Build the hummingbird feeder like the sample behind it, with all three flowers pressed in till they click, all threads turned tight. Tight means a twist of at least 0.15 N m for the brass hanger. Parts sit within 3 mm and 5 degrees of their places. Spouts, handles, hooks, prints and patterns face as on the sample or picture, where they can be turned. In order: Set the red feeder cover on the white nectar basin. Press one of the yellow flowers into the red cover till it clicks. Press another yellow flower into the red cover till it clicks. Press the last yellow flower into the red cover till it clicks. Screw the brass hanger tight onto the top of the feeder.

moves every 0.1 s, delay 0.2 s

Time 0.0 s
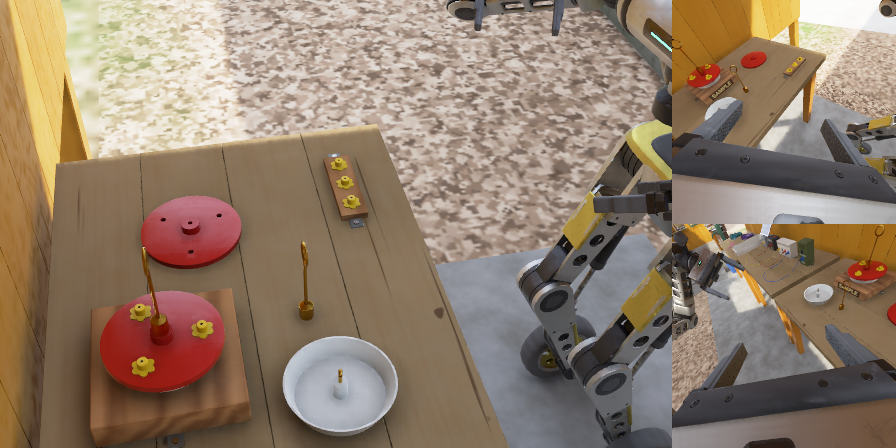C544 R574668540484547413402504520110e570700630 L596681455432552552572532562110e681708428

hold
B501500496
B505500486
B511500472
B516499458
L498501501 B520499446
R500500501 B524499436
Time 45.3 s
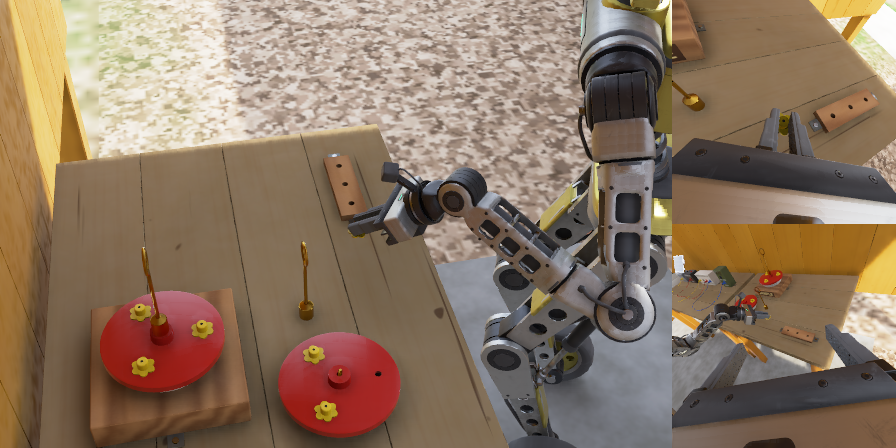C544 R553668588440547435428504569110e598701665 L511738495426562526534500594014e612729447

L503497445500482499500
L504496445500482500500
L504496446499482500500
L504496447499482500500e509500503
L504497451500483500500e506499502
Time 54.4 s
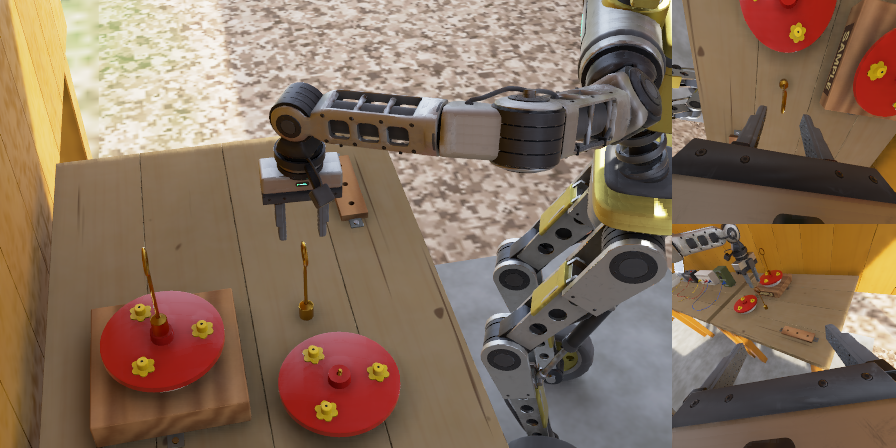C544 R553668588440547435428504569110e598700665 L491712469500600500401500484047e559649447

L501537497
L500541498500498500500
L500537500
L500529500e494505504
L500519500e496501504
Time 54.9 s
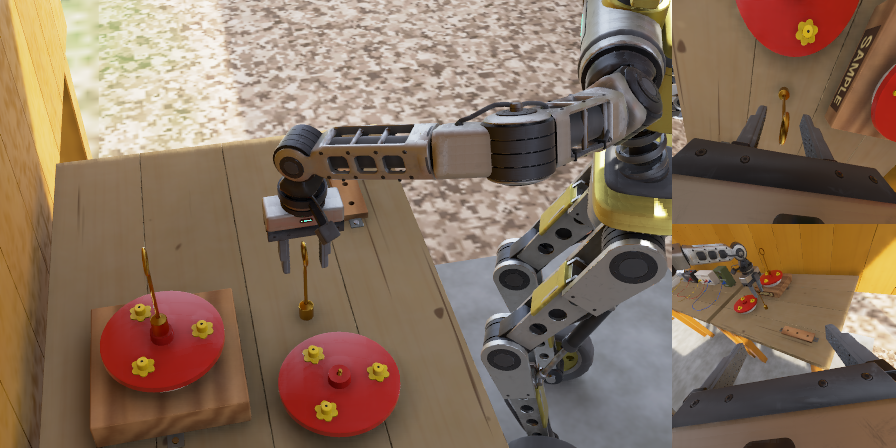C544 R553668588440547435428504569110e598700665 L491730467500600500402500478046e557653447

L500510500
hold
hold
L500499500500500500481
hold
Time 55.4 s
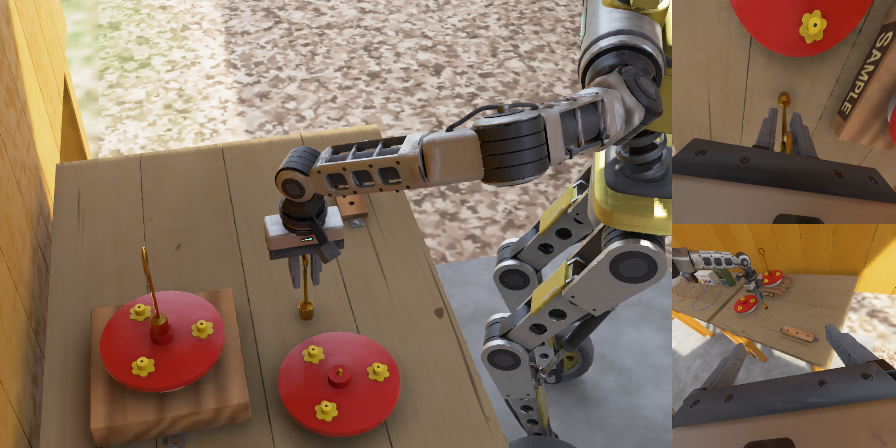C544 R553668588440547435428504569110e598700665 L491737467500600500402500478019e555655448

hold
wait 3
L500497500
L500493500
L500487499
L501482497500499500500
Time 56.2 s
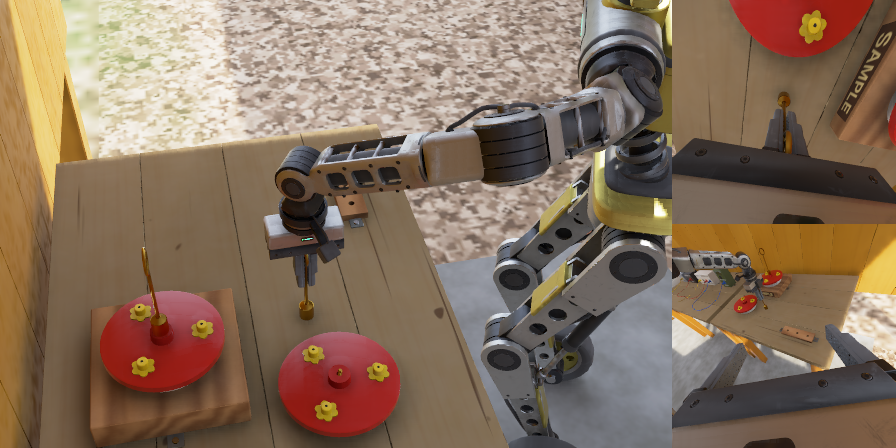C544 R553668588440547435428504569110e598700665 L491736467500600500402500478005e555654448

L503478491500496500500
L506476483500492500500
L508477473500488500500
L510479466500486500500
L511480462500484500500e520505482
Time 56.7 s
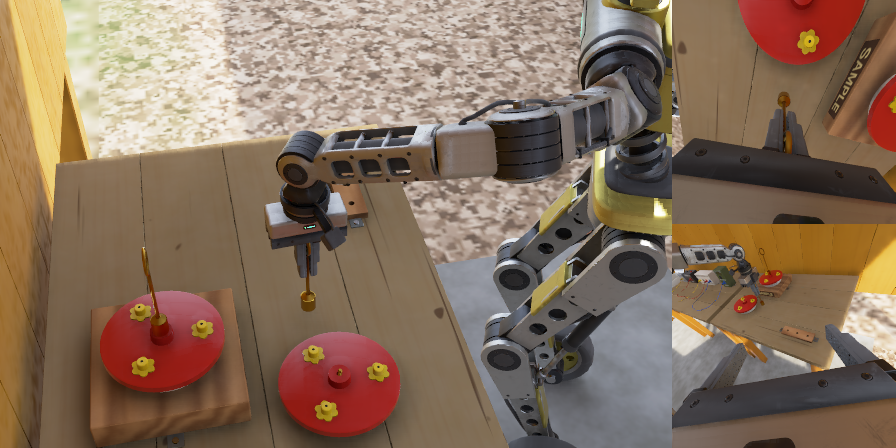C544 R553668588440547435428504569110e598700665 L492727463500600500404500472005e559651445

L512480461500483500500e520507483
L512481461500483500500e518506486
L512481462500484499500e517507488
L511482466499485499500e513505491
L509485470499487500500
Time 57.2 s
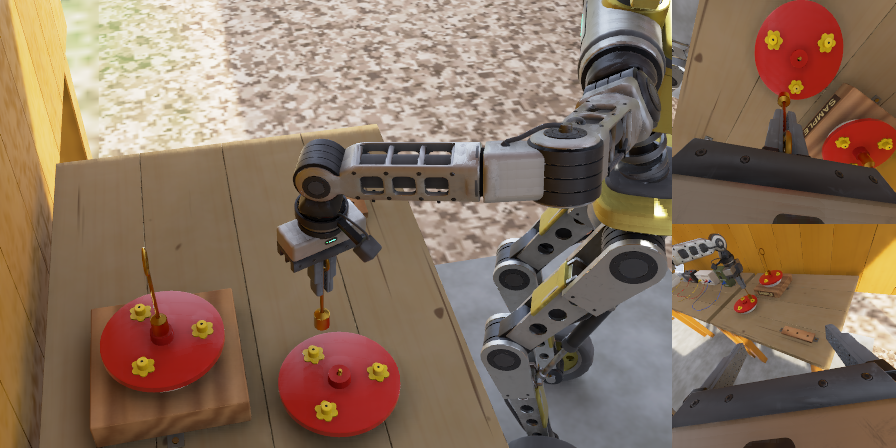C544 R553668588440547435428504569110e598701665 L499716444499600501416500446005e570654437

L506490479500491500500
L504494488500495500500
L501497495
L501498498
hold
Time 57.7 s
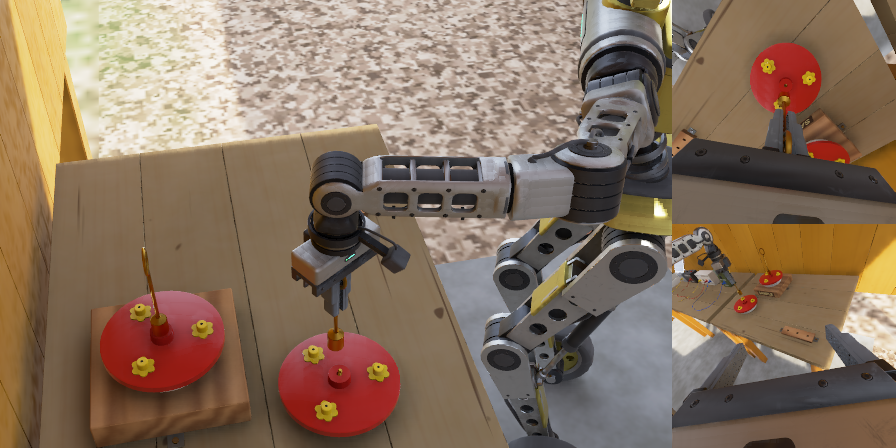C544 R553668588440547435428504569110e598701665 L503709430500600500429500430005e575656433

hold
L500500500500499500500
hold
hold
L500503500
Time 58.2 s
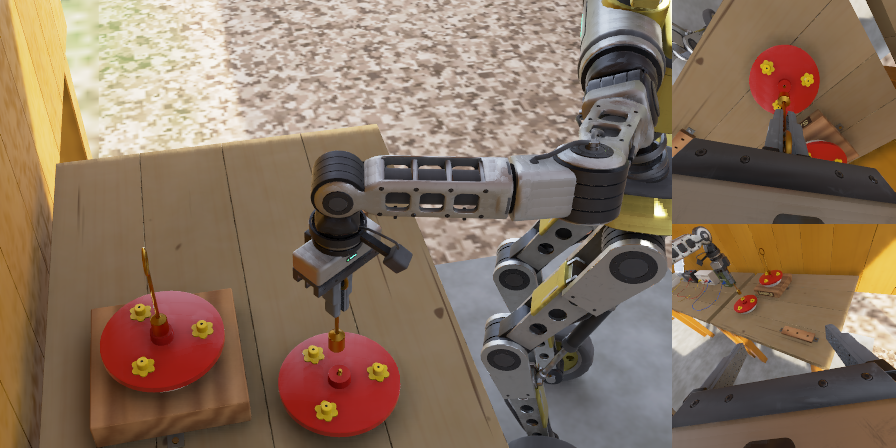C544 R553668588440547435428504569110e598700665 L503709430500600500429500429005e575656433

L501508499
L502515498
L503519498
L502520498
L502517498
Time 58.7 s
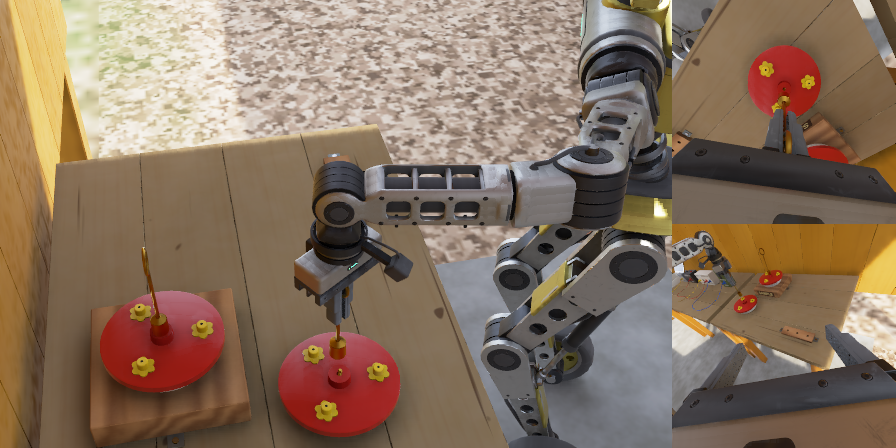C544 R553668588440547435428504569110e598700665 L504714429500600500429500429005e576657433

L501511499
L500506500
hold
hold
hold
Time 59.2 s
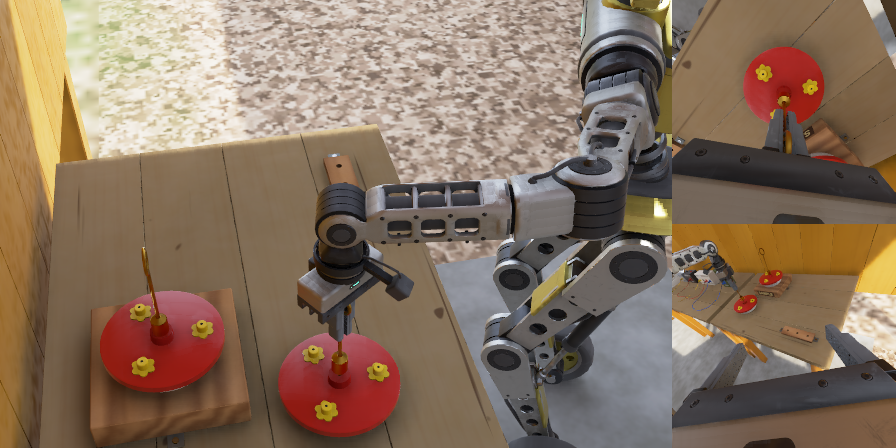C544 R553668588440547435428504569110e598700665 L504720429500600500429500429005e576660432

L500500500
L500502501
L501503501
L501504500
L500504500
L500505499
L500500500
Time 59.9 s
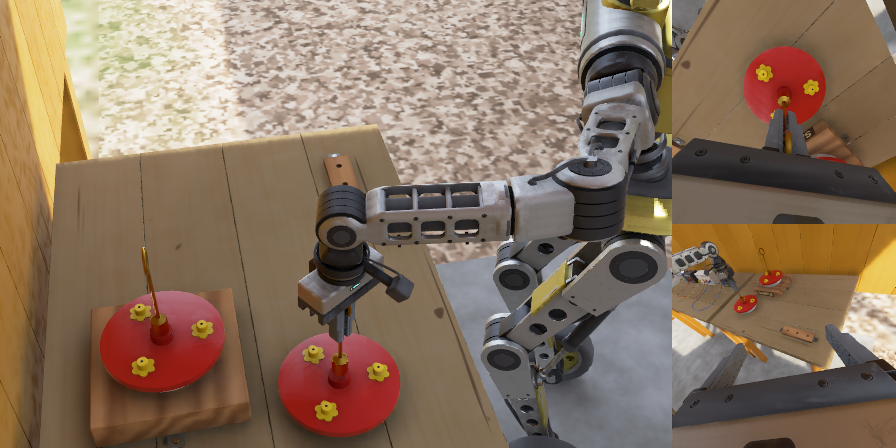C544 R553668588440547435428504569110e598700665 L504721429500600500429500429005e577660431

L500500499
hold
hold
hold
hold
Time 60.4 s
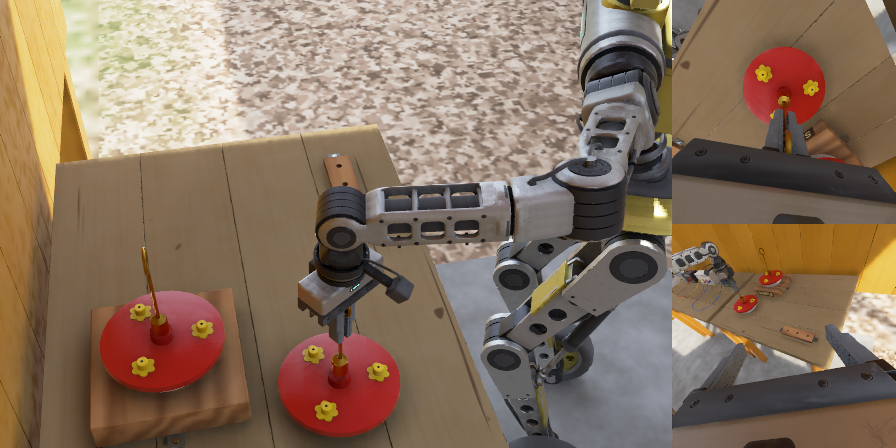C544 R553668588440547435428504569110e598701665 L505721429500600500429500429005e576660431

L499500500
L498501500
L499500499
L500500499
L502499499
L503500500
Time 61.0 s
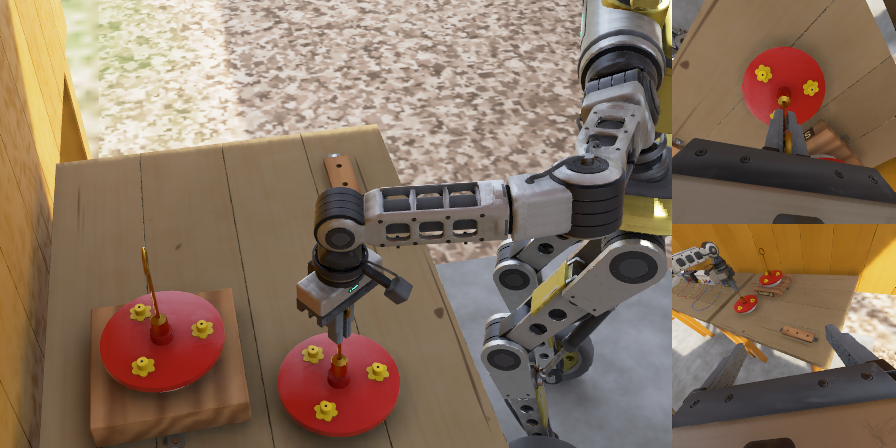C544 R553668588440547435428504569110e598700665 L504722429500600500429500429005e576660432

L502500501
L501500502
L500500503
L499500503500501499500
L498499501
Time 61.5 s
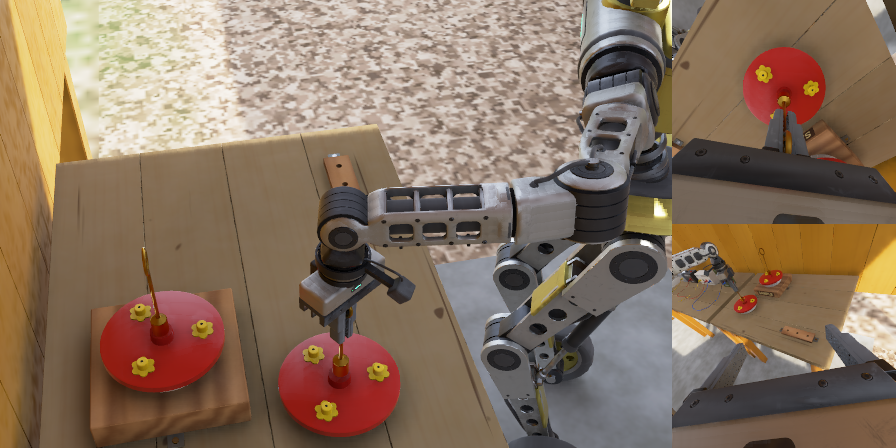C544 R553668588440547435428504569110e598700665 L505722429500600500429500429005e577661431

L497499500
L498499499
L499499498
L500500498
L501500499
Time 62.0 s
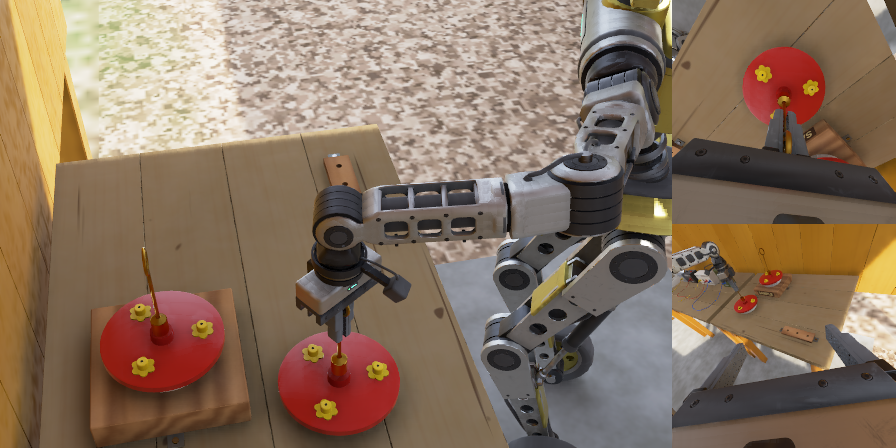C544 R553668588440547435428504569110e598700665 L504722429501600500429501430005e575659432

L502500500
hold
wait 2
L500500500
L500502500
L500503500
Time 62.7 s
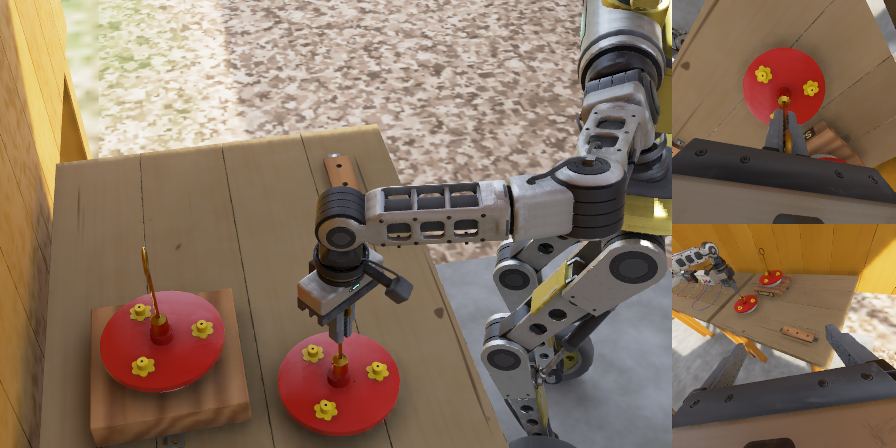C544 R553668588440547435428504569110e598700665 L504722429500600500429500430005e576660432

L500503500
hold
L500501500
hold
hold
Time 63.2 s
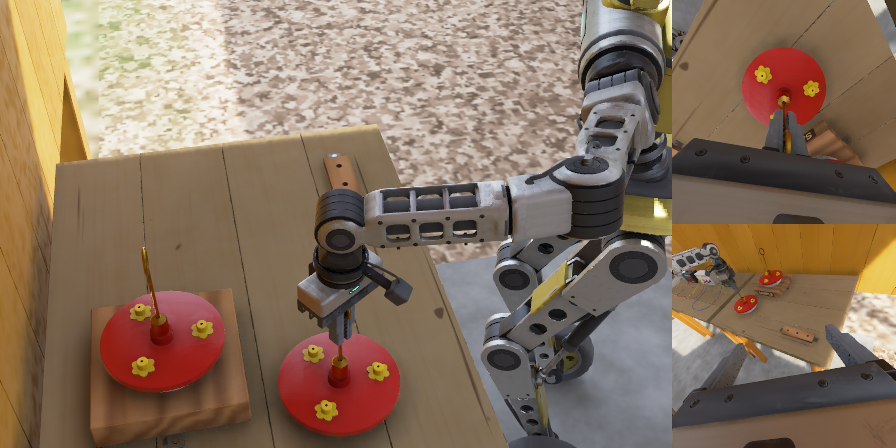C544 R553668588440547435428504569110e598700665 L504723429500600500429500430005e576660432

L500510500
L500518500
L500520499501506500500
L501519499500515500500
L501519499500526500500
L500519499500536500500
L501519499500545500500
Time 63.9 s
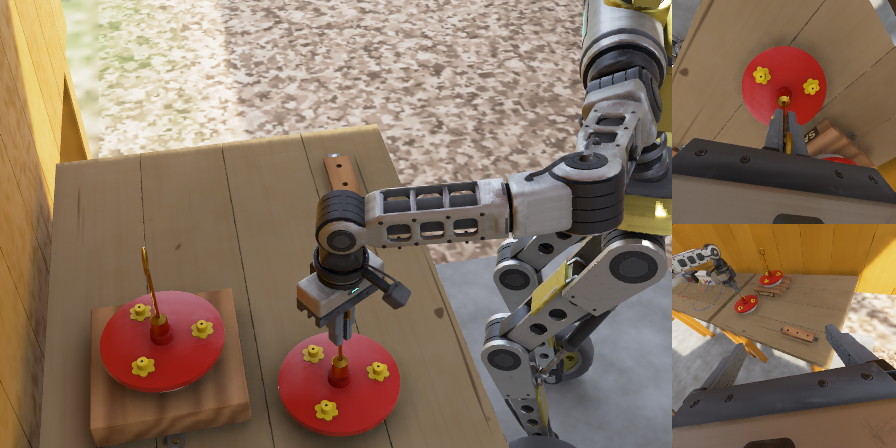C544 R554668588440546435428504569110e598701665 L504723429500600500422500437005e575660432

L500519499500551500500
L500519499500553500500e502510497
L500519499500553500500e502510497
L500519498500553500500e502509497
L500519499500553500500e503509497
